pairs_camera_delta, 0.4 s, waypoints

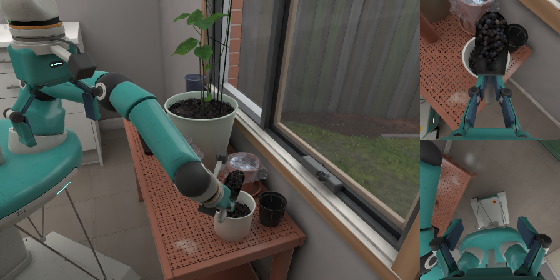R -230 -15 464, -2 87 50, -58 40 -71, 96. L 41 173 786, 33 40 85, 89 18 -42, 17. Camera 702, 2 -87 -50

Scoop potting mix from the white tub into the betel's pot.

R: position x=+0 y=+0 z=+0 | L: position x=+1 y=-4 z=+2 rotation rx=+3.6 ry=+0.9 rz=-1.4 grip=-17
